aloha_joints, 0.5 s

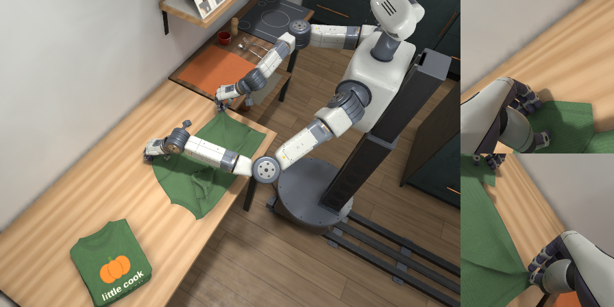R joints 81 -12 -97 74 -140 65 -111, 542 247 856, 15 1 -99, 86 50 13, 0, tips 15 39 125, 21 53 126, 2 48 125, -13 47 122, -28 49 109. L joints 38 56 -22 62 59 -57 -4, 628 580 817, 3 0 -100, -99 -13 -3, 38, tips 15 -20 124, 21 -73 126, 4 -73 125, -13 -73 122, -28 -75 109. Torso joints 633. Base. Camera 71 1080 1917, 24 -51 -83, -85 -52 7
[0.671, 0.969, -0.376, 1.090, 1.036, -0.999, -0.076, 0.40, 0.015, -0.020, 0.124, 0.021, -0.073, 0.126, 0.004, -0.073, 0.125, -0.013, -0.073, 0.122, -0.028, -0.075, 0.109, 1.410, -0.205, -1.689, 1.295, -2.450, 1.127, -1.945, 0.00, 0.015, 0.039, 0.125, 0.021, 0.053, 0.126, 0.002, 0.048, 0.125, -0.013, 0.047, 0.122, -0.028, 0.049, 0.109, 0.633, 0.000, 0.000, 0.000]

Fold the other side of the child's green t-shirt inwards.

[0.670, 0.960, -0.377, 1.071, 1.037, -0.988, -0.087, 0.38, 0.015, -0.021, 0.125, 0.022, -0.073, 0.126, 0.004, -0.073, 0.126, -0.013, -0.073, 0.122, -0.028, -0.075, 0.109, 1.409, -0.207, -1.689, 1.288, -2.448, 1.124, -1.949, 0.00, 0.019, 0.072, 0.109, 0.019, 0.035, 0.118, 0.005, 0.039, 0.120, -0.013, 0.047, 0.122, -0.027, 0.049, 0.109, 0.632, 0.000, 0.000, 0.000]
